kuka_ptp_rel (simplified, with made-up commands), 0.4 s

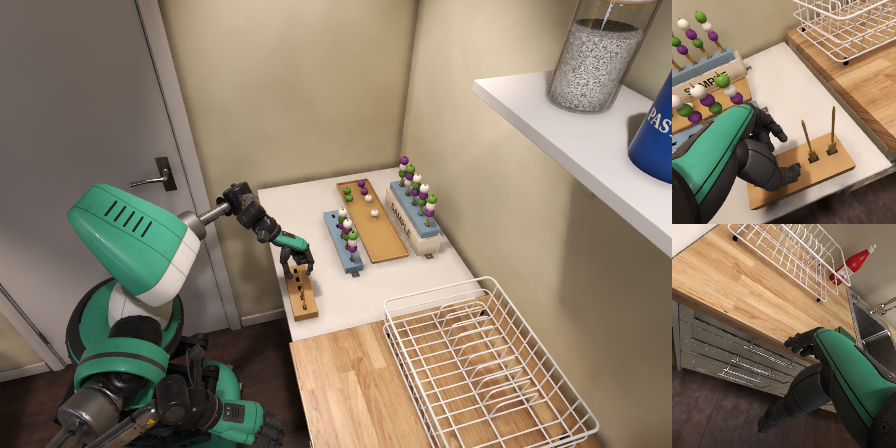R joints 79 118 -25 130 110 -74 26, 401 -356 93, 0 0 -100, 100 0 0, 96, tips 15 -12 123, 21 106 124, 4 106 125, -13 107 122, -28 104 102. L joints 105 49 -54 126 70 -97 85, 509 86 69, 6 -33 -94, -99 -17 0, 22, tips 15 -21 125, 15 -72 125, 6 -44 74, -10 -40 66, -22 -39 59. Torso joints 101. Base. Camera 541 -723 988, 7 74 -67, 100 -9 0

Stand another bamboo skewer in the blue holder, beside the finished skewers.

R: PTP_REL {A1 -0.01, A2 -0.01, A3 -0.06, A4 -0.04, A5 -0.02, A6 0.03, A7 -0.04}
L: PTP_REL {A1 -0.70, A2 -1.71, A3 -1.47, A4 0.19, A5 -2.10, A6 0.28, A7 1.52}
L: GRIP(15.1)
L: SET_thumb({thumb_x 0.1, thumb_y -5.9, thumb_z -1.0})
L: SET_index({index_x 0.1, index_y 3.7, index_z 0.1})
